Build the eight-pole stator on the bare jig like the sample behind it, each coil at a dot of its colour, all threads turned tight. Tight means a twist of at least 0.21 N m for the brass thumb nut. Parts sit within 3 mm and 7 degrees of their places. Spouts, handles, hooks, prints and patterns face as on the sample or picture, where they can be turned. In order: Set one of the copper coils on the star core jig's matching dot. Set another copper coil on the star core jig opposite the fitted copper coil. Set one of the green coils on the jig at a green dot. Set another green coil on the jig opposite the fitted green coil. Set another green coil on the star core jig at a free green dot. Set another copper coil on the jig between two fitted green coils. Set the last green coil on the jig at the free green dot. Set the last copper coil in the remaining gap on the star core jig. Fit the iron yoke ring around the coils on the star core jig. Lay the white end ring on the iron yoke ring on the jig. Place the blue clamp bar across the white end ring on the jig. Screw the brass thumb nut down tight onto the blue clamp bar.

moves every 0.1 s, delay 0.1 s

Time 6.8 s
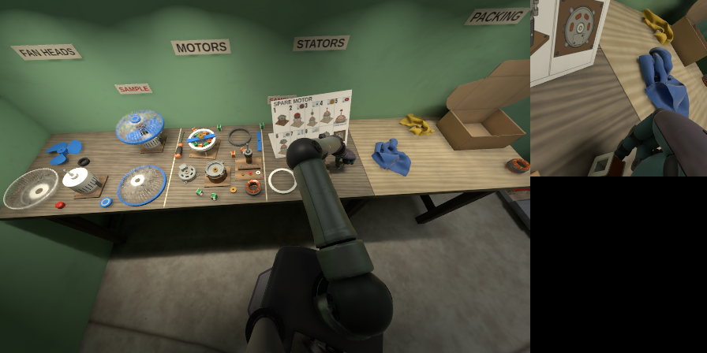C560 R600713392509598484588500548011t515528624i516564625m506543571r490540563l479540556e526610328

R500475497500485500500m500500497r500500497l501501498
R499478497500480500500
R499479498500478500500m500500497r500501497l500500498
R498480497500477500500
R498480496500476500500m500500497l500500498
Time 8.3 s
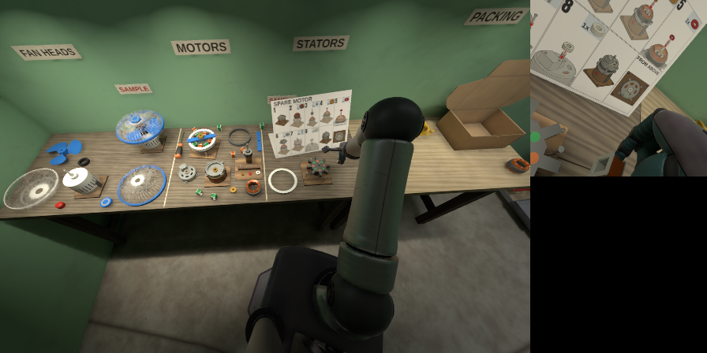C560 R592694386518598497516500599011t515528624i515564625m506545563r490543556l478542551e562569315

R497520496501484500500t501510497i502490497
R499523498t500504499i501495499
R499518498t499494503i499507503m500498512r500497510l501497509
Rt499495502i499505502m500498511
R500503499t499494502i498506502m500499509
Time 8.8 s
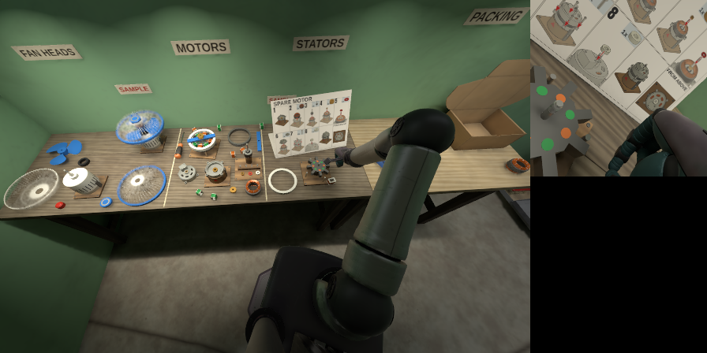C560 R590702385518598501495500600000t516539622i517553623m506544565r490542558l479541552e576574313

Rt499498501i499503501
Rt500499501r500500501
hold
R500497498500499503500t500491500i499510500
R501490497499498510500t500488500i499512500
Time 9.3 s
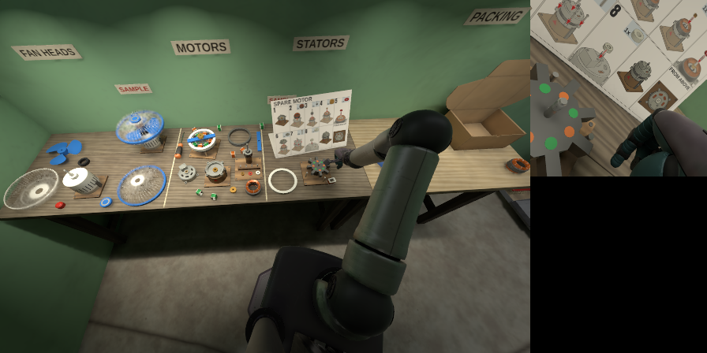C560 R590703385518598501495500600003t515533625i516560625m506543574r490540566l479539560e576575313

R502483496498497517500
R504477494498496522500i500505500
R505475491499496523500
R505477487499496524500
R503483483498496524500
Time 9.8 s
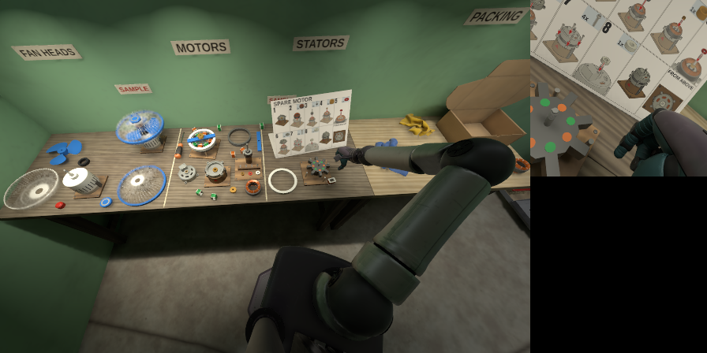C560 R589698383496600499491501600021t515522625i515572626m506543574r490540566l479539560e603581296

R501489480498496524500
R500496478498496524500
R499503479497496524500
R499510480496495524500
R499516484496495524500
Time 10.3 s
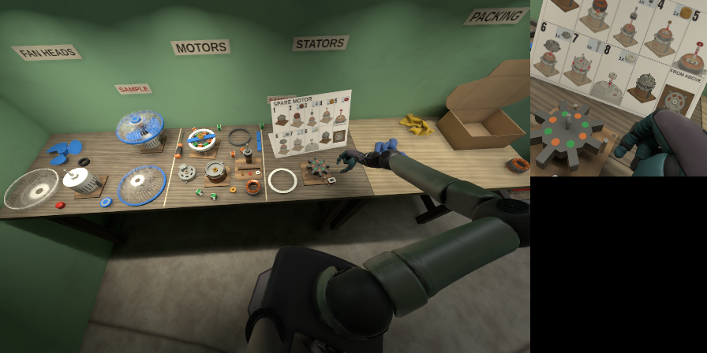C560 R588694375463593494485500599021t515522625i515572626m506543574r490540566l479539560e624603275

R500520488496495524500
R500523491495496524500
R501525494495496523500
R501526497495496521500
R501523498496497517500
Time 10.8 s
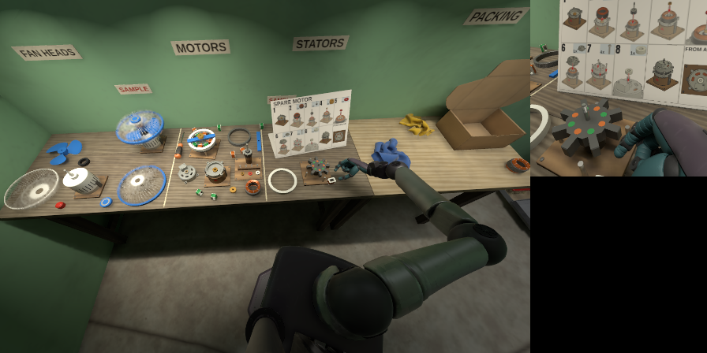C560 R587702370434574485478500598021t515522625i515572626m506543574r490540566l479539560e625627271

R499514499497498511500
R499507499
hold
hold
hold
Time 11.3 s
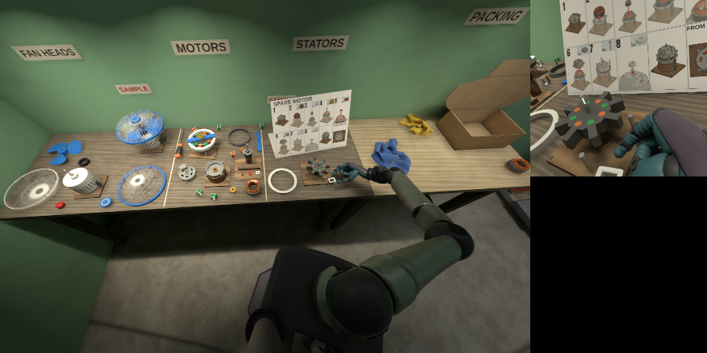C560 R587707369423561481475500597021t515522625i515572626m506543574r490540566l479539560e621638275

hold
hold
hold
R498499499
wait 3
R499507500
R498515500
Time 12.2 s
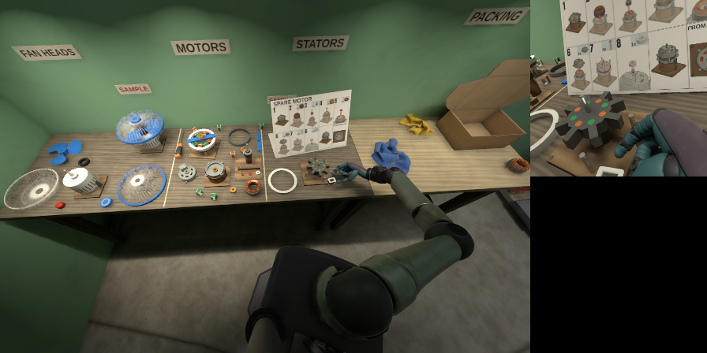C560 R587707369424562481475500597021t515522625i515572626m506543574r490540566l479539560e621638275

R497519500500499500500
R497518500
R498511500
hold
hold
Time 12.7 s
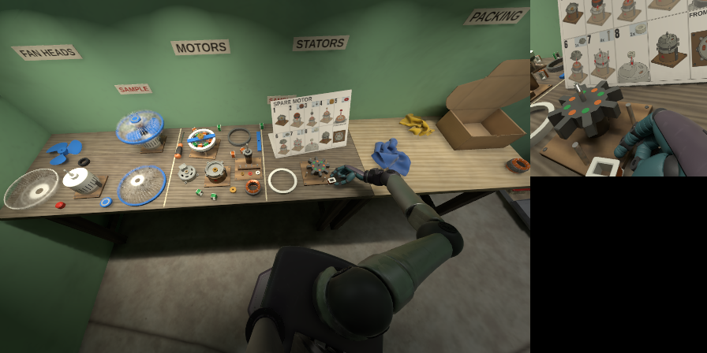C560 R586714370424561480475500597021t515522625i515572626m506543574r490540566l479539560e619642278

R500500499
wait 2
Rt500512500i500488500
Rt500505499i500496499
Rt500504500i500496500
Rt500502499i500496499
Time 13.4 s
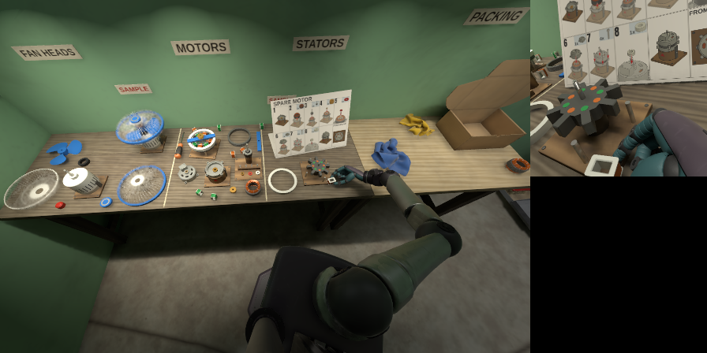C560 R586714370424562480475500597012t515528625i515566626m506543574r490540566l479539560e619642278

Rt501507499i501491499m500500499r500500499l500500499
Rt501512497i502487497m500500497r500500497l500500497
R499492500t501514496i502486496m500500497
R499480500501500499500m500500497r500500497l501500497
R499467500502501494500m500500497r500500497l501501498
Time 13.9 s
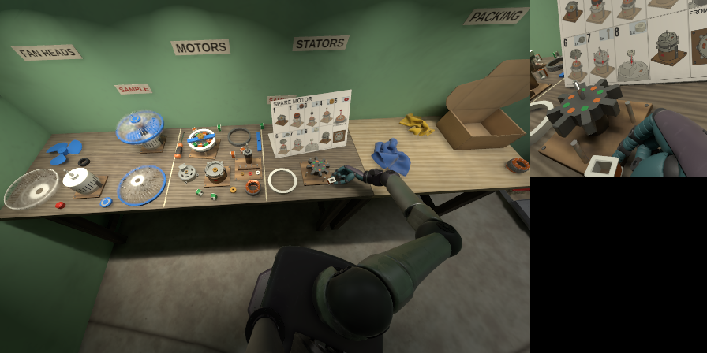C560 R586714370424561480475500597010t515529624i515564626m506543572r490540564l479539557e619642278

R497459499503502488500m500500497r500500497l501501498e518458483
R496456498505502482500m500500497r500500497l500500498e518447481
R494456498505502479500e514441483
R492456499506503478500m500500497r500501497l500500498
R489457500506503477500
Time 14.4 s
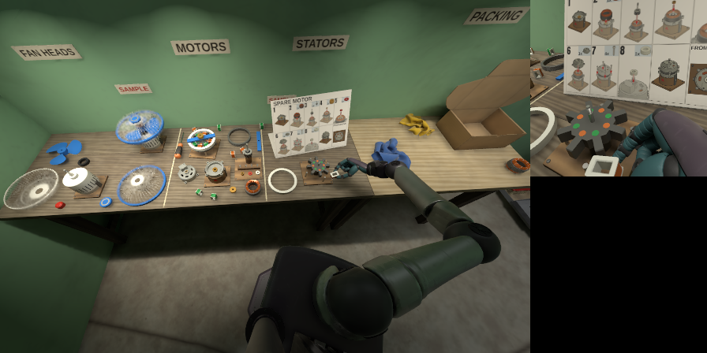C560 R586699370436575485477500597010t515529624i515564625m507543567r490540560l479540554e625624271

R486459501505503477500m500500497l500501498
R482460502505503477500
R476465504505503478500m500501498r499501499l500501499
R469472506505503477500
R463481508504502477500
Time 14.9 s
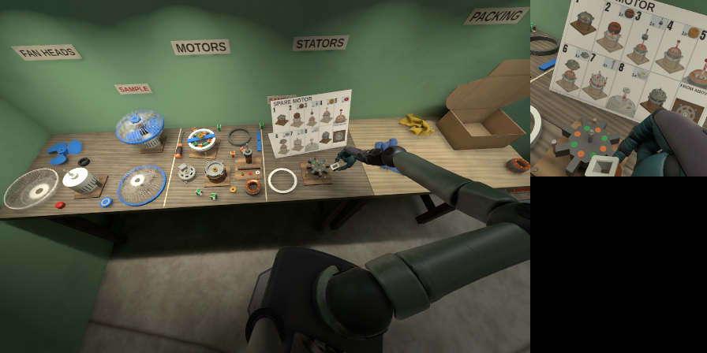C560 R581683371464593493481500598010t515529624i515564625m507544564r490541557l478541552e622592272

R460489509504502477500m500501499r500501499
R461494509504502479500
R465496509504502481500
R469497508503502483500
R472497507503502484500
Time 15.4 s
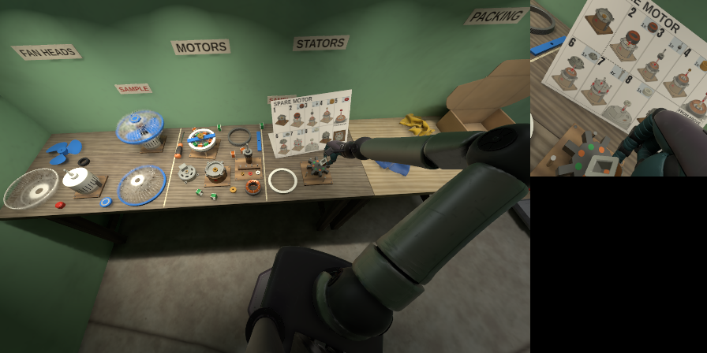C560 R567679375495600499484501599011t515529624i515564625m507545562r490542556l478541551e590560292

R473498507503502484500
R473499507503502484500
R472502508503502484500e394503515
R472508507502502483500e393516512
R473515507502502481500e391529508
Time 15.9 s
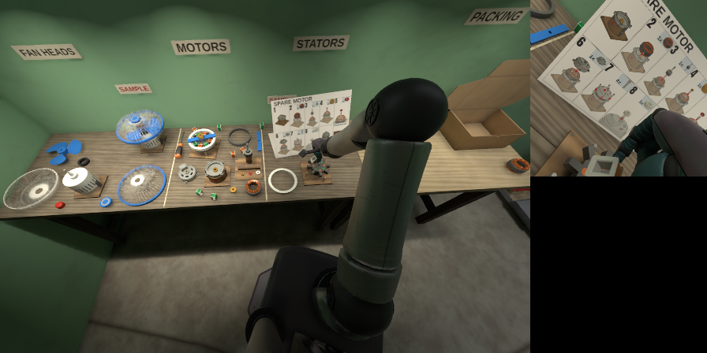C560 R556679379517599502488500599011t515529624i515564625m507545562r490542556l478541551e546553304

R476524506502503479500e385547504
R480531504503503477500
R484537502503503476500
R488539501503502476500
R493538500502501480500
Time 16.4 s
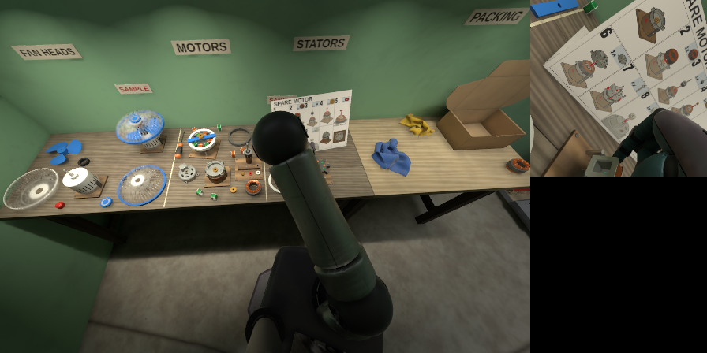C560 R548689382545589503492500600011t515529624i515564625m507545562r490542556l478541551e501573305

R496536499501501486500
R500526499501500492500
hold
R501505499500500498500
hold
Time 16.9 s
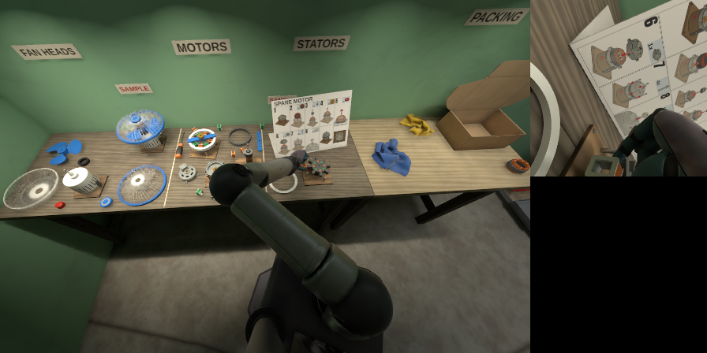C560 R546701382561579504493500600011t515529624i515564625m507545562r490542556l478541551e479601300

hold
hold
R503499498
R506499498
R509499498
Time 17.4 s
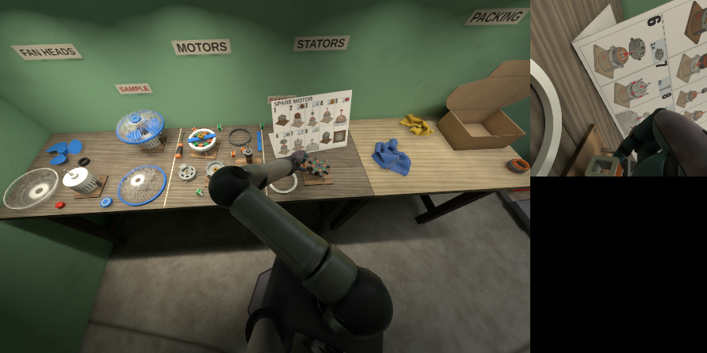C560 R547702382562579504494500600011t515529624i515564625m507545562r490542556l478541551e479602299

R510499499
R511499499
R512499499
R514499499
R514500499
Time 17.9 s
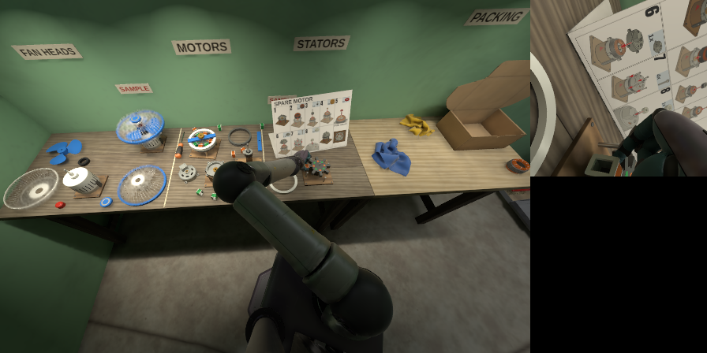C560 R551701382562579504493500600011t515529624i515564625m507545562r490542556l478541551e481601302

R511499499
R508499499
hold
hold
hold
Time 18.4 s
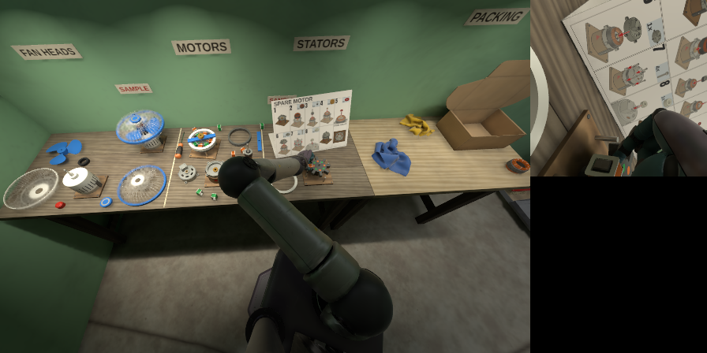C560 R554701383562579504493500600011t515529624i515564625m507545562r490542556l478541551e484599304

Rt501509498i502489497
Rt500503499i500496499
Rt500499500i500501500
Rt500498500i500502500
hold
hold
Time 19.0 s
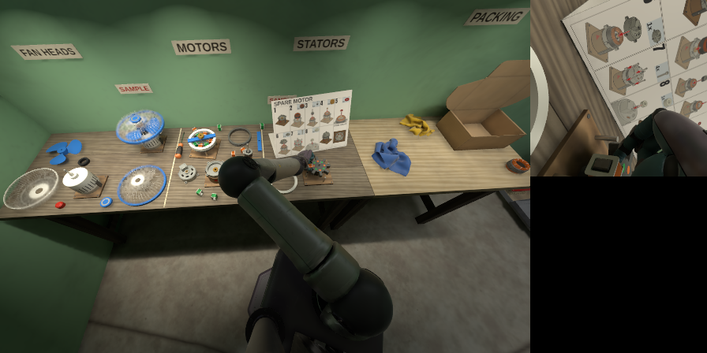C560 R554701383562579504494500600013t515527624i515567626m507545562r490542556l478541551e484599304

Rt500501500
hold
R500496499
R500485499
R499470499500500502500
R493454501500500505500
R484445503500499508500t500499500i500501500m500499504r500498502l500499502
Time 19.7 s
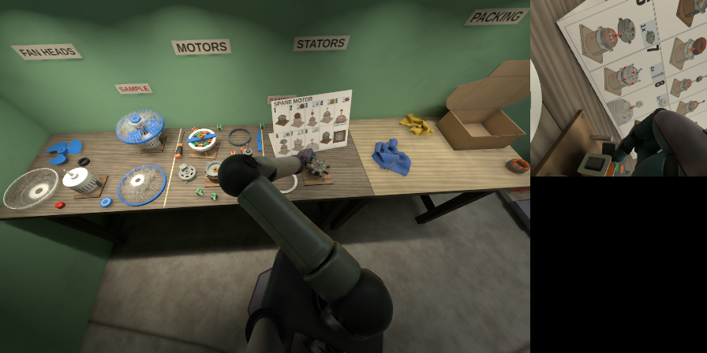C560 R554697383561579504494500600014t515528624i515567626m507545562r490542556l478541551e485595304

R470447508500498509500m500499506r500498506l500499503
R457454512499498510500m500500506
R446467515499498510500m500498505l501499505
R440478517499498511500i500499500m500498504r500500502
R437488518499498511500m500499504r500500502l501499504
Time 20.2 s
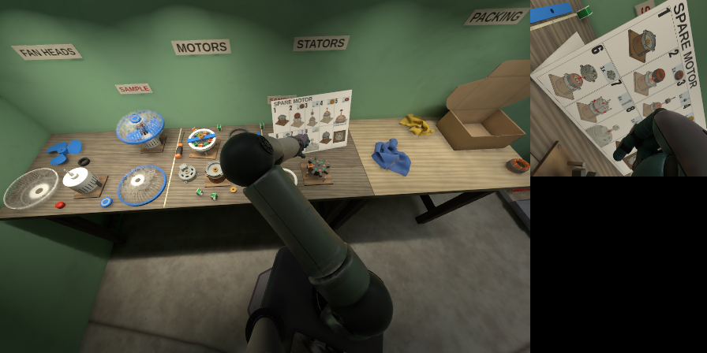C560 R540678387551586505491500600014t515527624i515568626m507544569r490540562l478540555e490573298

R435493518499498511500r500500502l500500502
R434496518499498511500r500500502l500500502
R435498518499499511500m499501501r500500502
R435499518498499511500m499501501
R435499518498498511500
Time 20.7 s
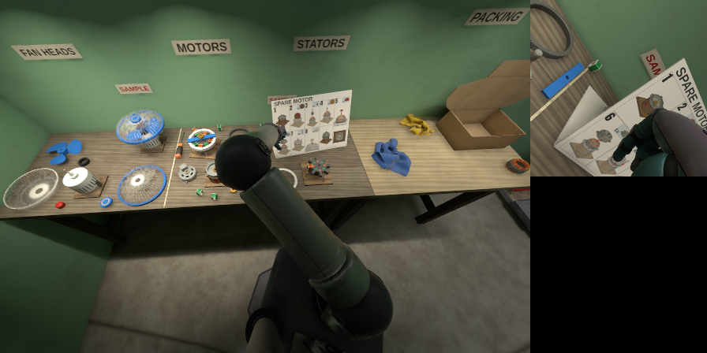C560 R512675395536593504489500599013t515527624i515567626m507543573r490540565l479539560e489573296

R435498518499498511500
R435499518499498511500m500500501
R435501518499498511500
R436507518499498511500
R439516517499498511500
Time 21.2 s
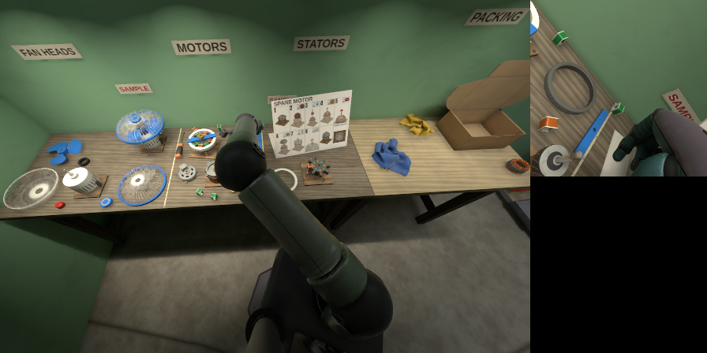C560 R484676404522598503486500599014t515527624i515567626m506543574r490540566l479539560e487580299

R444526516499498511500
R454538513498498511500
R466547509499498511500
R480547505499499509500
R491541502499499507500
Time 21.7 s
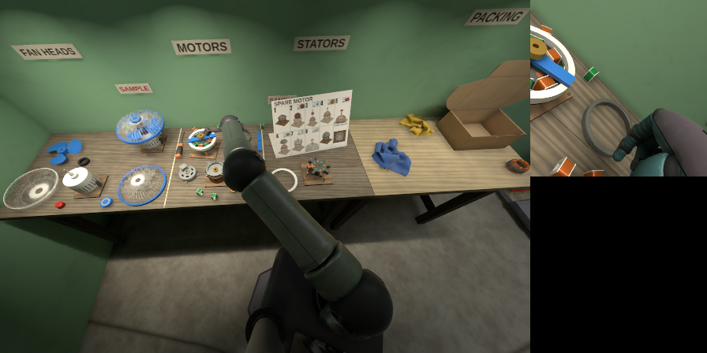C560 R461688411506600501484500599014t515527624i515567626m506543574r490540566l479539560e488597307

R497526500
hold
R501503499501500501500
hold
hold
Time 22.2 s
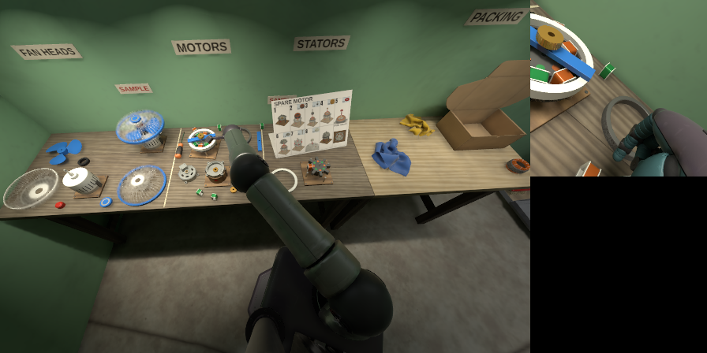C560 R458699412500600500483500599014t515527624i515567626m506543574r490540566l479539560e490605310

hold
hold
hold
R502498498
hold
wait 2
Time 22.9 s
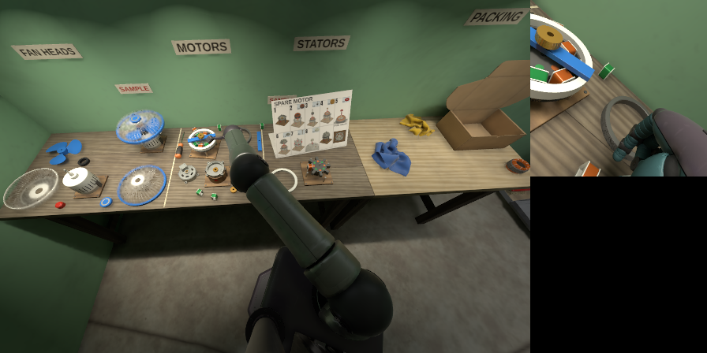C560 R458699412500600500483500599014t515527624i515567626m506543574r490540566l479539560e490605310

R499509499500501500500t500494501i500505500
R498519499500503500500
R498526499t500496500
R498526500500503500500
R500522499
R501518499
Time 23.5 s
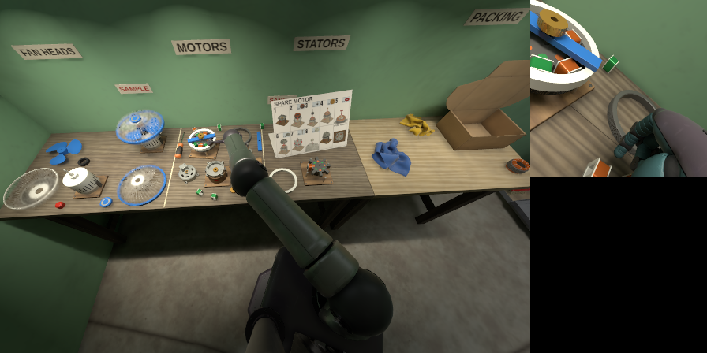C560 R457706412500600500486500599021t515522624i515572626m506543574r490540566l479539560e489612311

R501510499
hold
hold
hold
hold
